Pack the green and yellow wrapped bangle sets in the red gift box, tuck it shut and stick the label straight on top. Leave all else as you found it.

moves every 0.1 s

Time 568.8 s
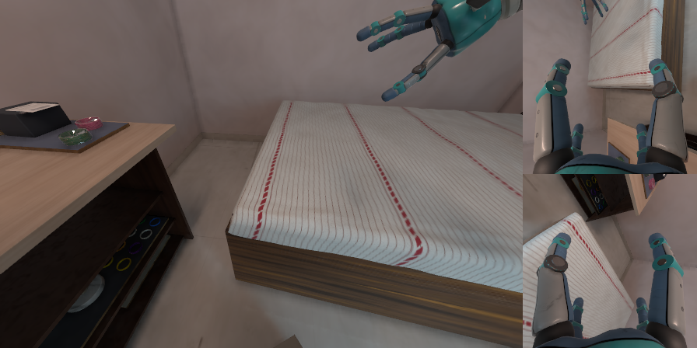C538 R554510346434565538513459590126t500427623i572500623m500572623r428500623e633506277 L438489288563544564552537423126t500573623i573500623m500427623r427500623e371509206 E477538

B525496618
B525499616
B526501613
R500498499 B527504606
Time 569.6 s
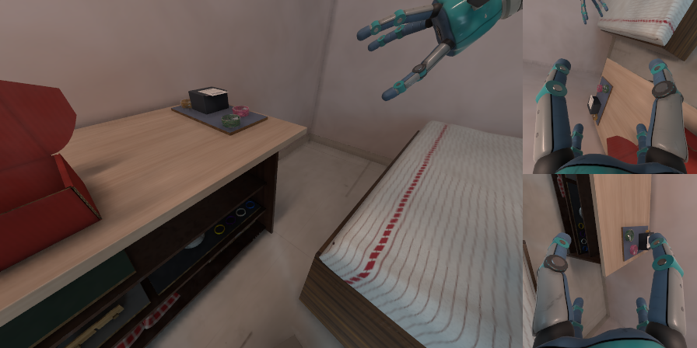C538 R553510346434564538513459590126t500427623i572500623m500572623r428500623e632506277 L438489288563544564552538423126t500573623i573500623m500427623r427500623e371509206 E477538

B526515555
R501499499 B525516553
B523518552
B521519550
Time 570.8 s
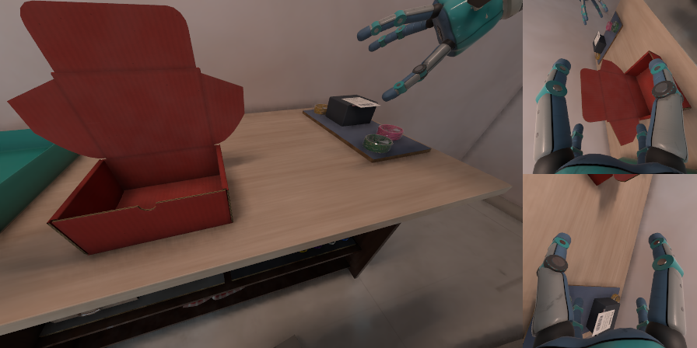C538 R554510346434565539513459590126t500427623i572500623m500572623r428500623e633506277 L438489288564544563551538423126t500573623i573500623m500427623r427500623e371509206 E477538

R501499500 B511532515
B511533511
B511534506
B510535501
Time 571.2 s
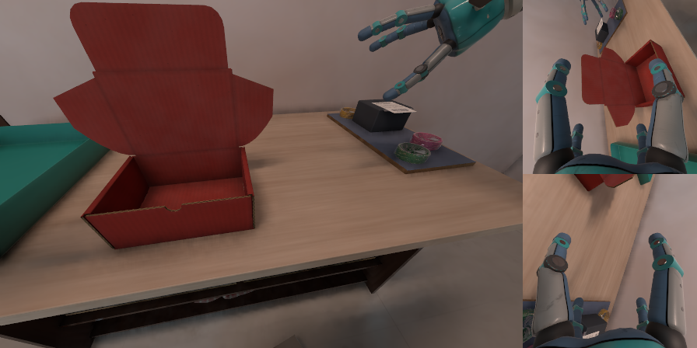C538 R554510346434565539513459590126t500427623i572500623m500572623r428500623e633506276 L438489288564544563551537423126t500573623i573500623m500427623r427500623e371509206 E477538

B509535500
B508535500
L501498499 B507536498
hold
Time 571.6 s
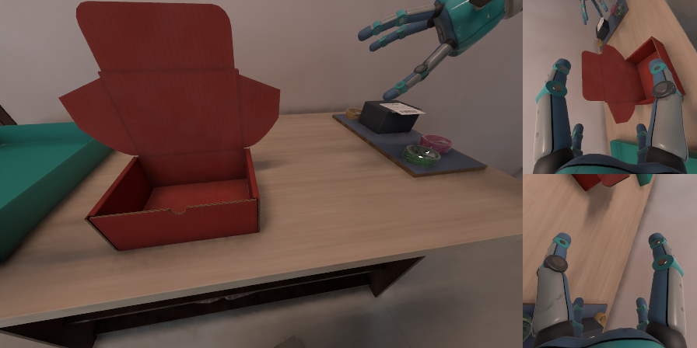C538 R554510346434565539513459590126t500427623i572500623m500572623r428500623e633506276 L438489288564544563551538423126t500573623i573500623m500427623r427500623e371509206 E477538

hold
hold
hold
hold
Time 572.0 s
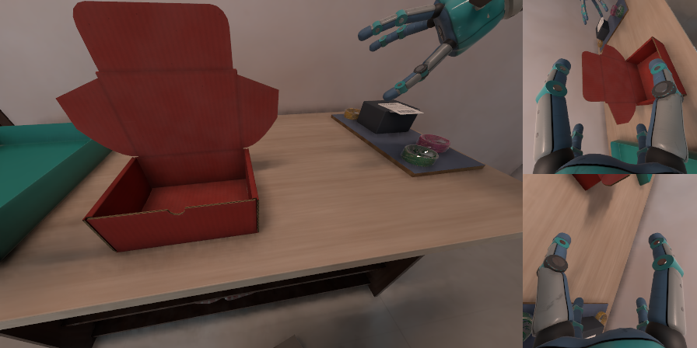C538 R554510346434565539513459590126t500427623i572500623m500572623r428500623e633506276 L438489288564544563551538423126t500573623i573500623m500427623r427500623e371509207 E477538

hold
hold
hold
B500500500
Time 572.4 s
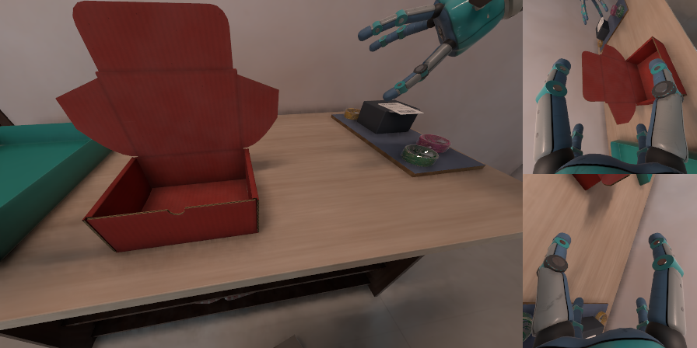C538 R554510346434565539513459590126t500427623i572500623m500572623r428500623e633506276 L438489288564544563551537423126t500573623i573500623m500427623r427500623e371509207 E477538

L501498499500500499500
L505495496499500496500
R503499499 L510492499498501491500e501501503
R502500500500501500500 L513488500496502486500e500500502
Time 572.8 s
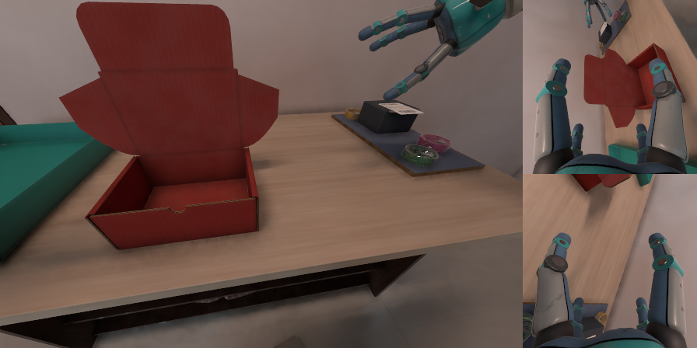C538 R554510345434565539513459590126t500427623i572500623m500572623r428500623e633506276 L440488288567540562553533422126t500573623i573500623m500427623r427500623e371509207 E477538

R501498498 L516483494495502482500e500500501
R500498498500500500500 L517478490493502477500e501501499
R499499501 L517474492490502473500e501502499
L516470493488503469500e502503500
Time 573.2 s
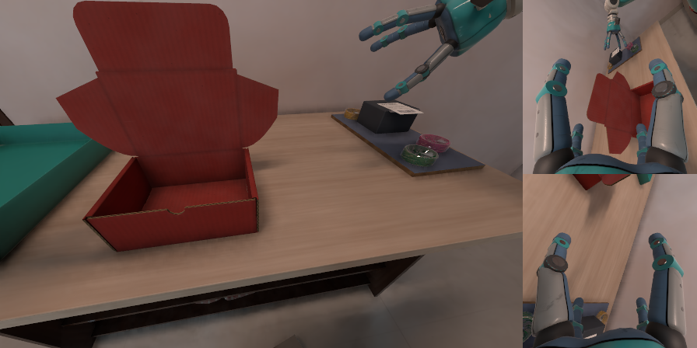C538 R554510346435565539514459590126t500427623i572500623m500572623r428500623e633506276 L447479285579522557557505418126t500573623i573500623m500427623r427500623e371509207 E477538

R499499500 L516466491486504465500e502504500
L512461490482505461500e502504500
L506458492479506458500e503504501
R500499500500499500500 L500457496476507456500e503505501
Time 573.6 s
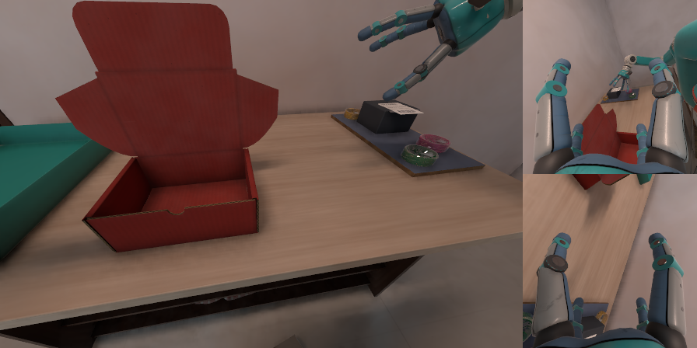C538 R554510346435565539514459590126t500427623i572500623m500572623r428500623e633506276 L453462282586487549539454420126t500573623i573500623m500427623r427500623e372510208 E477538

L493458500474509453500e504505502
L485460504471511451500e504505502
L477465510468512449500e504506502
L470472516466512447500
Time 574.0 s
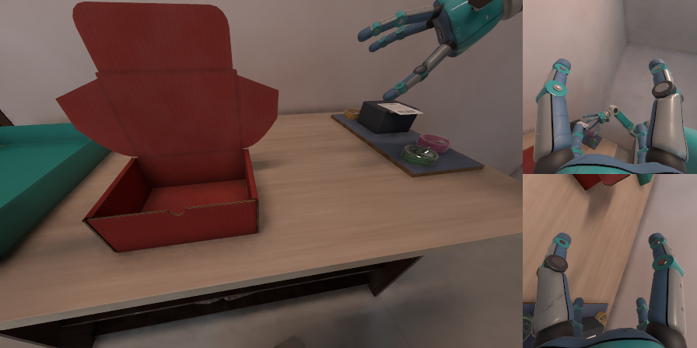C538 R554510346434565539513459590126t500427623i572500623m500572623r428500623e633506276 L446444284570450551478417449126t500573623i573500623m500427623r427500623e373512209 E477538

L465482522465513446500
L463494526464513446500
L463506531466509448500
L464517535467504454500
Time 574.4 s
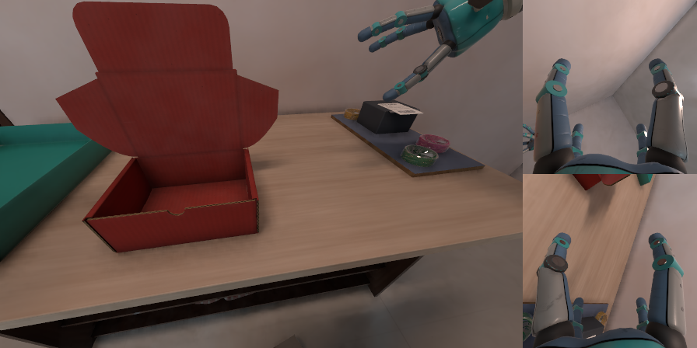C538 R554510346434565539513459590126t500427623i572500623m500572623r428500623e633506276 L429441295534440572414450498126t500573623i573500623m500427623r427500623e375514210 E477538

L467529536467501459500
L472539532467498462500
R500498499 L479549527466497465500
L485555520465496468500
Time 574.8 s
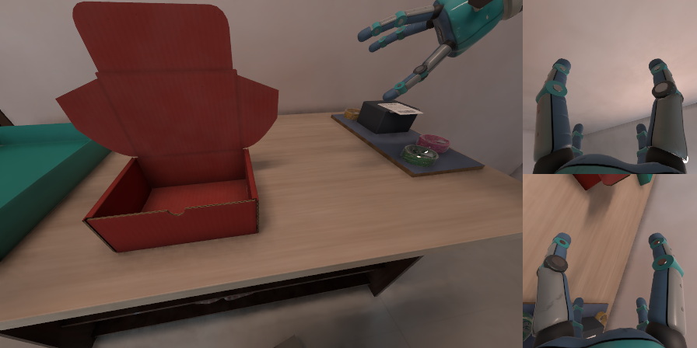C538 R554510346434565539513459590126t500427623i572500623m500572623r428500623e633506276 L416458310505471596401509508126t500573623i573500623m500427623r427500623e375513213 E477538

L491559512464495471500
L496560503465495474500e498495507
L500559495466495478500
L503556488466494482500
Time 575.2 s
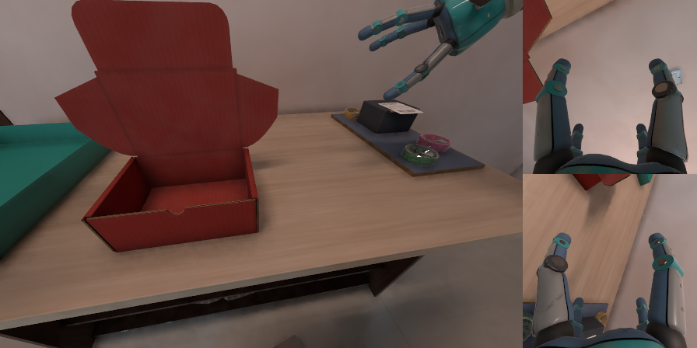C538 R554510346434565539513459590126t500427623i572500623m500572623r428500623e633506276 L414486313497523597413547486126t500573623i573500623m500427623r427500623e375512215 E477538

L505551482468494485500
L506545478470495488500
L506539475472495491500
L505532474475496494500
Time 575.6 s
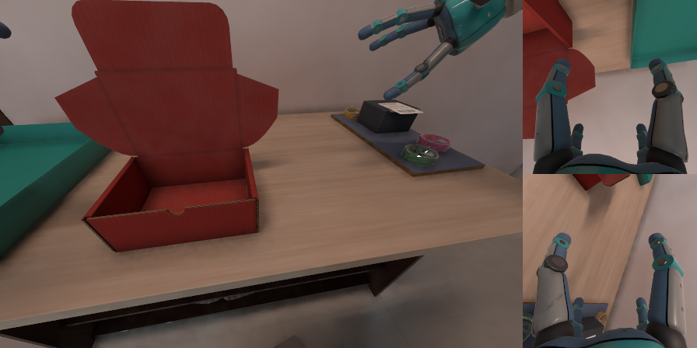C538 R554509346434565539513459590126t500427623i572500623m500572623r428500623e633506276 L417507304498564577425550457126t500573623i573500623m500427623r427500623e375511218 E477538

L504526475478497496500
L503520476481497497500
L502515479484497498500
L502510483488498499500
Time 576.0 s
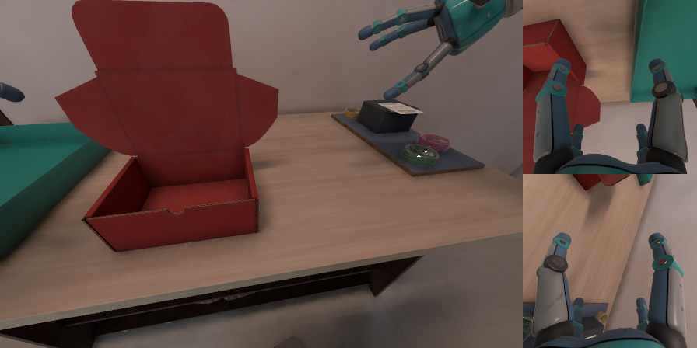C538 R554509346434565539513459590126t500427623i572500623m500572623r428500623e633506276 L418518293499583555430539440126t500573623i573500623m500427623r427500623e375511219 E477538

L501506487491499499500
L501503492494500500500
L500501497
hold
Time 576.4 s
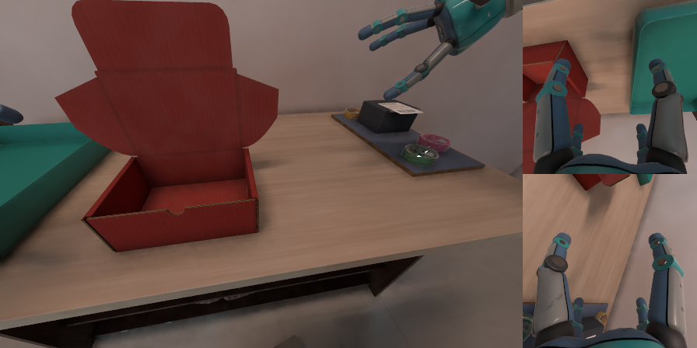C538 R554510346434565539513459590126t500427623i572500623m500572623r428500623e633506276 L418520289499588547430533436126t500573623i573500623m500427623r427500623e375511220 E477538

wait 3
L500498499
L500497499
hold
hold
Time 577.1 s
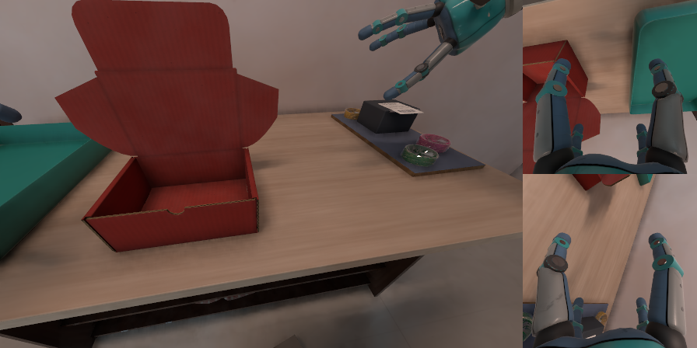C538 R554510346434565539513459590126t500427623i572500623m500572623r428500623e633506276 L418520289499588547430533437126t500573623i573500623m500427623r427500623e375510220 E477538

R500499500t500501500i499500500m500499500r501500500
R501501505502499497500t500509500i491500500m500491500r509500500
R501504511504498493500t500512500i488500500m500488500r512500500
R501507519506496489500t500511500i489500500m500489500r511500500
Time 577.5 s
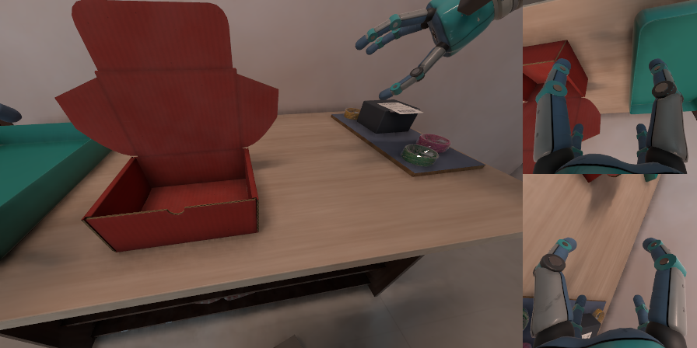C538 R554511349438568540508455589112t500437624i562500624m500562624r437500624e633505278 L418520289499588547430533437126t500573623i573500623m500427623r427500623e375510220 E477538

R502509525508495486500t500505501i497500501m500497501r503500501
R503510527509495484500t500512502i479500502m500479502r521500502
R505509528508495484500t500498499i497500499m500497499r503500499
R506508528507495484500t500498498i501500498m500501498r499500498
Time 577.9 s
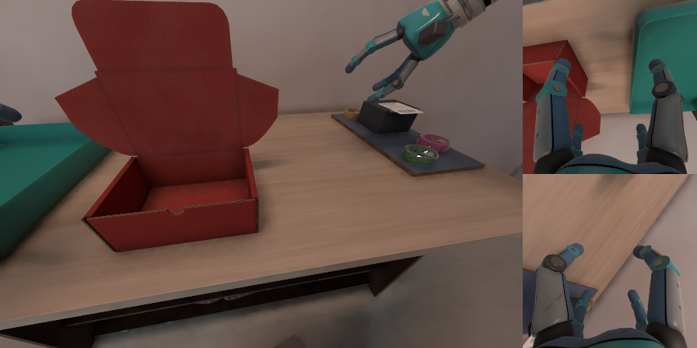C538 R556516361452576544489445583095t500443624i552500625m500552625r448500625e630499288 L418520289499588547430533437126t500573623i573500623m500427623r427500623e375510220 E477538

R506508528507496483500t500498499i501500499m500501499r499500499
R507507528506496482500t500501499i504500499m500504499r496500499
R508506528505496482500t500501500
R509506528505497483500
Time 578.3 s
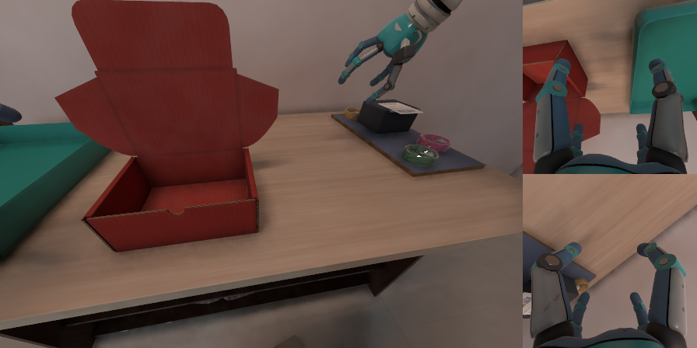C538 R560520374470583548469444577100t500442623i556500623m500556623r444500623e626494297 L418520289499588547430533437126t500573623i573500623m500427623r427500623e375510220 E477538

R509505527504497483500
R510504526503497482500
R511503526502497481500
R512503525501497481500
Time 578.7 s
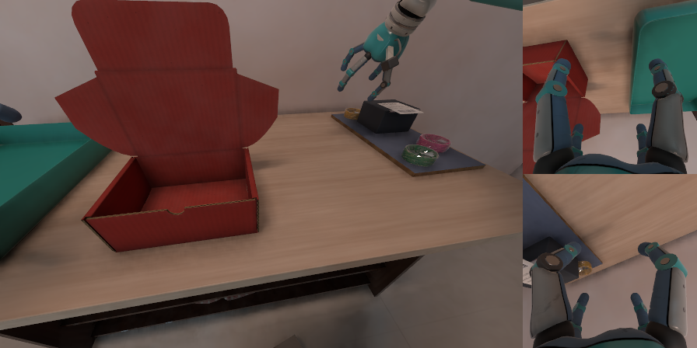C538 R565522386491586550451453573102t500442623i557500623m500557623r443500623e619491306 L418520289499588547430533437126t500573623i573500623m500427623r427500623e375510220 E477538

R512502522500498482500
R510500517500499486500
R508499512500500490500
R505499506500500494500
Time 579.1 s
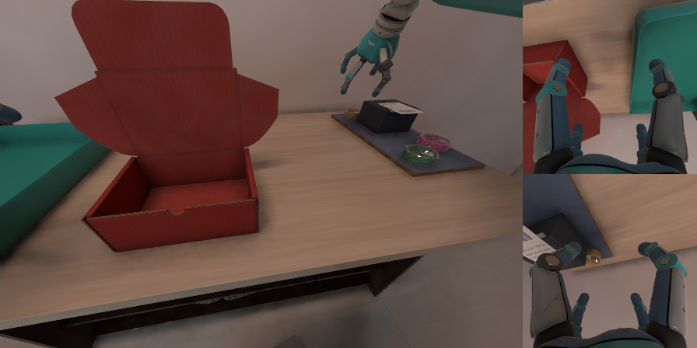C538 R570523393507587549442464573102t500442623i557500623m500557623r443500623e613488312 L418520289499588547430533437126t500573623i573500623m500427623r427500623e375510220 E477538

hold
hold
hold
hold
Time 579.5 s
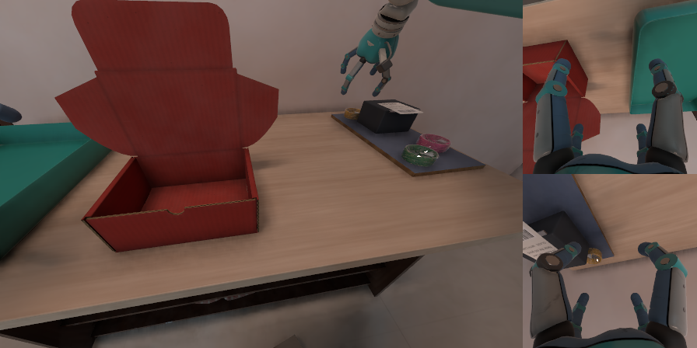C538 R570523393508587549441464572102t500442623i557500623m500557623r443500623e612488313 L418520289499588547430533437126t500573623i573500623m500427623r427500623e375510220 E477538

R500498499
R500497498
hold
hold
